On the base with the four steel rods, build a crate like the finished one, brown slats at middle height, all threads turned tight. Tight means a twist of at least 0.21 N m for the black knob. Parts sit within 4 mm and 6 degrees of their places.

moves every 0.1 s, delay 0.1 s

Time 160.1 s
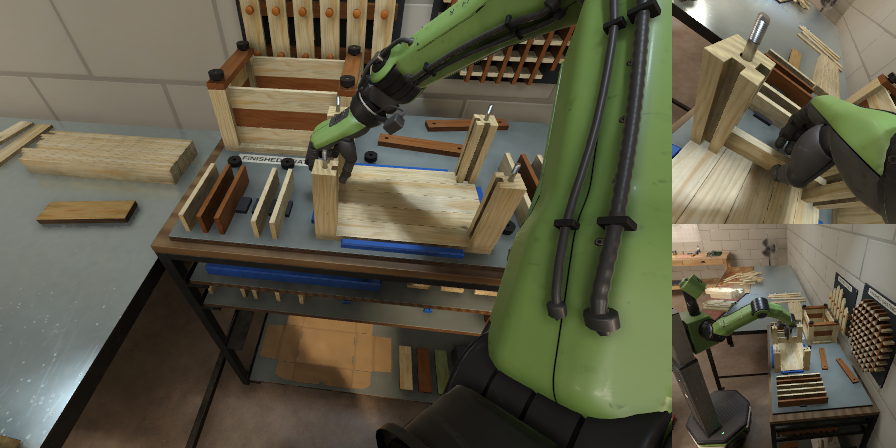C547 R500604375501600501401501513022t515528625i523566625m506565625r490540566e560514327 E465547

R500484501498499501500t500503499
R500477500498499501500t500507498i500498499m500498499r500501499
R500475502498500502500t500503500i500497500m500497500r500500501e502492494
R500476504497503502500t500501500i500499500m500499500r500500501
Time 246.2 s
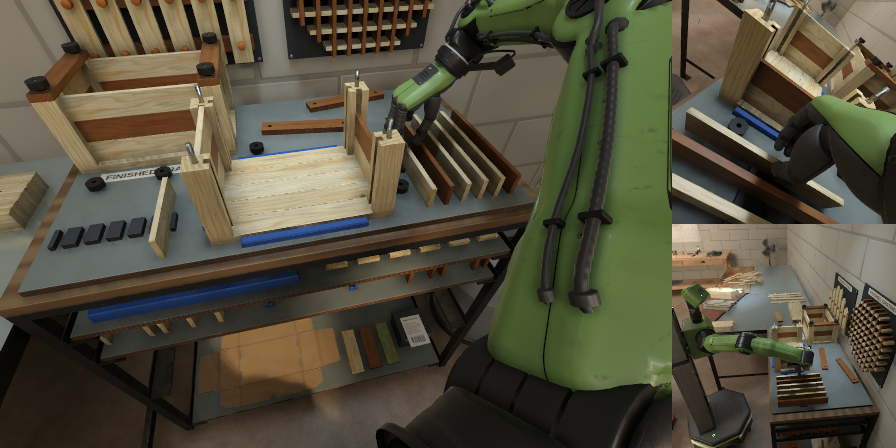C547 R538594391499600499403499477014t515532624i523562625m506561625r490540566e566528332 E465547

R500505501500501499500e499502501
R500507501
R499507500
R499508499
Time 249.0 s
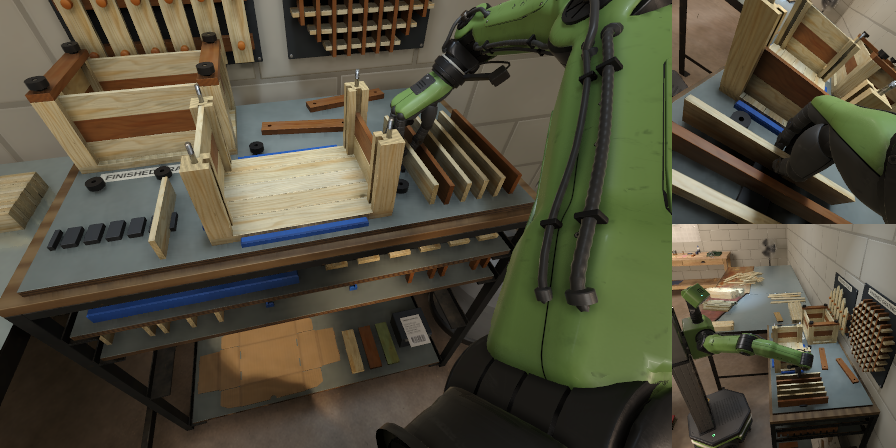C547 R538597391500600499402500478005t515537624i523557625m506557625r490542556e566528332 E465547

R500488500
R500492500
hold
hold
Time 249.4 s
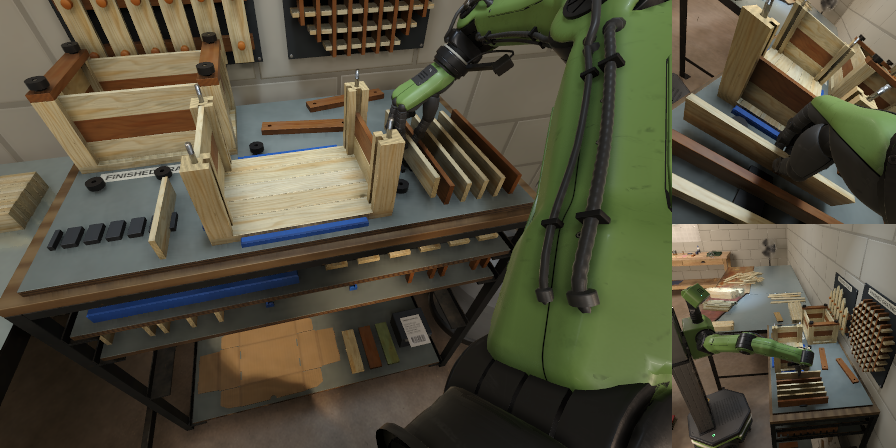C547 R538594391500600499402500478005t515537624i523557625m506557625r490542556e566528332 E465547

R500499500
R500497500
R499494499e499494501
R499491499e499490501
R500488499e499487501
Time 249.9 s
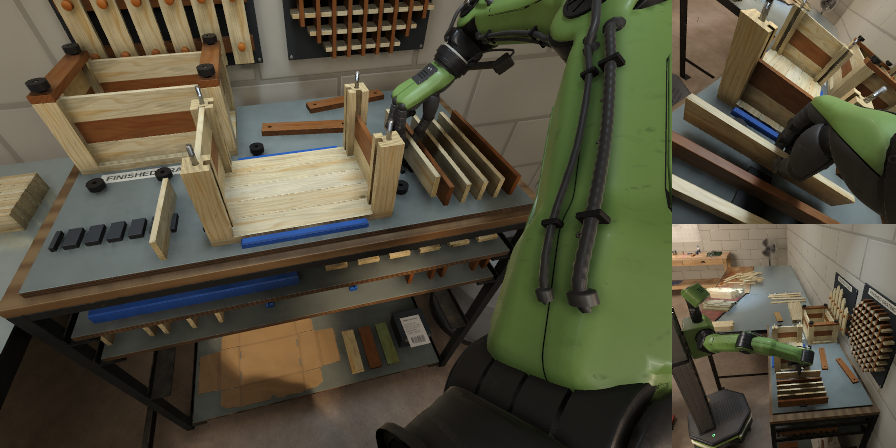C547 R538594391500600499402500478005t515537624i523557625m506557625r490542556e566528332 E465547

R500485500e499485501
R500481500e499481500
R500477500e499478500
R500474499e499477500
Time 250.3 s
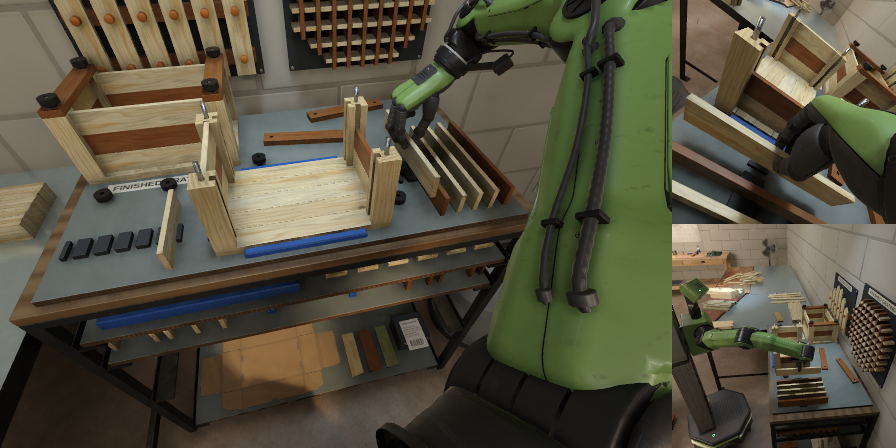C547 R538594391500600499402500478005t515537624i523557625m506557625r490542556e566529332 E465547

R500472499e498477500
R500475500e499478500
R500477500500500499500e499479500
R499479499e499479500
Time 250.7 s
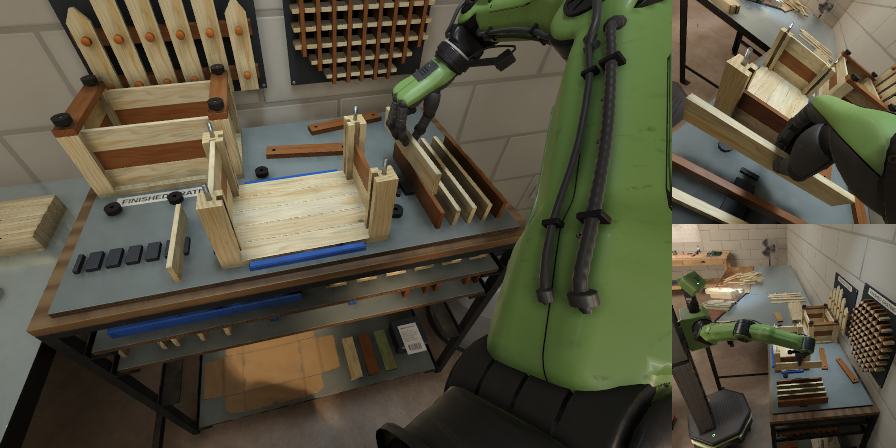C547 R538592391500600499402500478005t515537624i523557625m506557625r490542556e566528332 E465547

R499478499e500478500
R500479499e501478500
R500477500e500478500
R500478500e500478500
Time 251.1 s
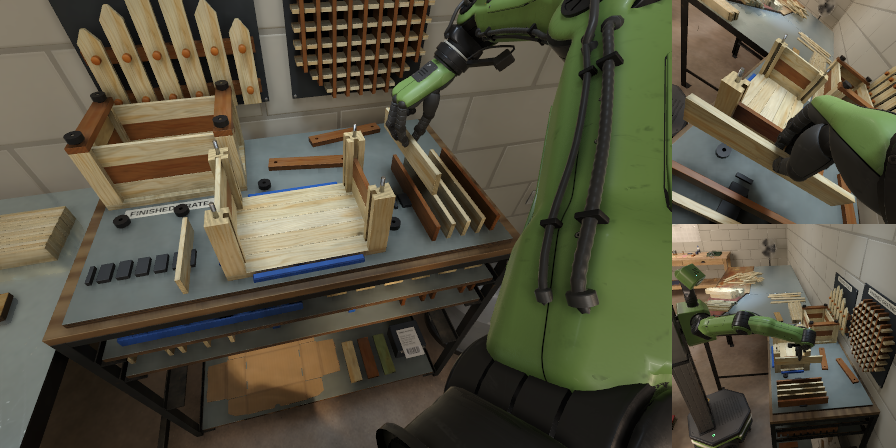C547 R538593391500600498403500478005t515537624i523557625m506557625r490542556e566528332 E465547

R500477499e501478500
R500477499e501478500
R500476499e500478500
R500478499e500478500
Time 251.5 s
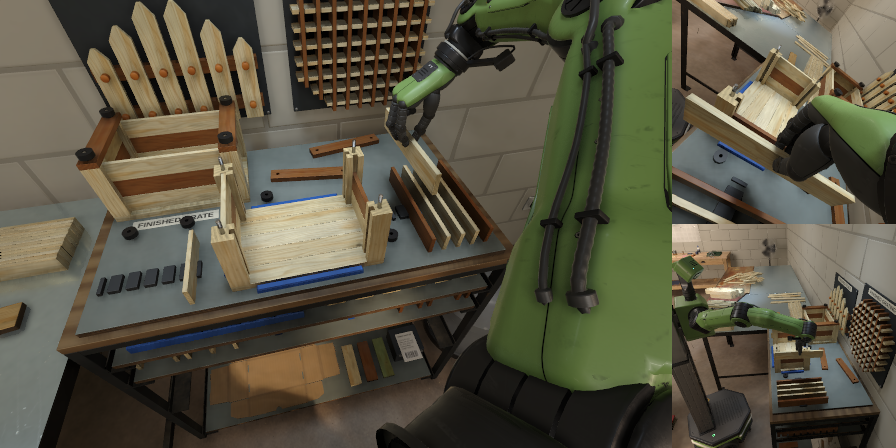C547 R538593391500600498403500478005t515537624i523557625m506557625r490542556e566528332 E465547

R499478500e500478500
R499477500e500478500
R500477499e500478500
R500477499e501478500
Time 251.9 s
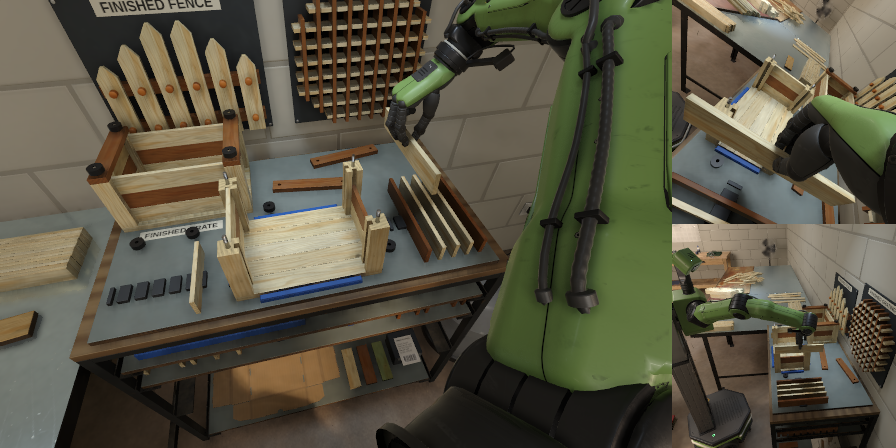C547 R538592391500600498403500478005t515537624i523557625m506557625r490542556e565527332 E465547

R500477499e501478500
R500477500e500478500
R500477500e500478500
R500477499e500478500
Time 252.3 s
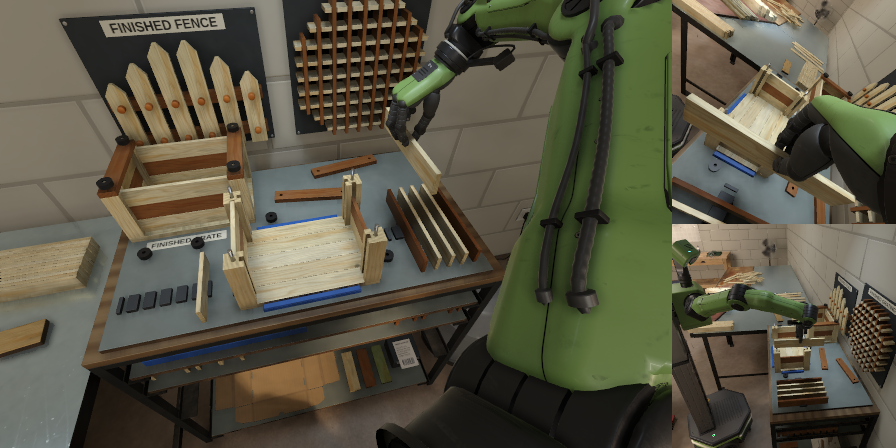C547 R538592391500600498402500478005t515537624i523557625m506557625r490542556e565527332 E465547

R500477499e501478500
R500477499e501478500
R499478499e501478500
R499478499t501512496m500494497r500501500e500478500
